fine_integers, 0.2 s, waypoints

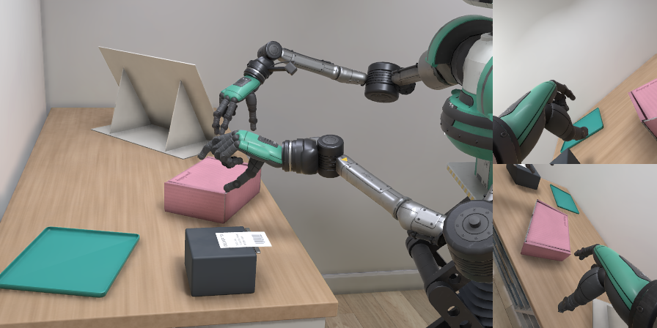R 570 -292 988, 5 5 -100, 69 72 7, 96, tips 15 -13 123, 24 106 124, 6 106 126, -10 40 67, -21 39 60. L 580 125 1015, 75 -3 -66, -66 9 -75, 43, tips 15 -6 124, 15 -86 125, 6 -43 75, -10 -40 66, -22 -40 59. Base. Camera 472 1246 1403, 4 -95 -31, -100 -6 5
57016,-29168,98797,11624,28824,1006,9600,1463,-1253,12263,2417,10597,12423,599,10597,12555,-1018,4009,6661,-2105,3932,5997,57968,12472,101460,-16298,18014,-7692,4342,1538,-607,12426,1524,-8562,12513,591,-4335,7471,-1003,-3995,6628,-2167,-3955,5947,0,0,0

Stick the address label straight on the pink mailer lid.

57059,-29196,98776,11627,28822,993,9600,1467,-1261,12260,2454,10543,12422,597,10593,12560,-1028,4082,6608,-2104,3913,5913,52871,16646,101110,-16656,16223,-7643,2614,1539,-1913,12428,1524,-7282,12513,590,-4334,7461,-1005,-3998,6640,-2117,-3959,5860,16,-17,2
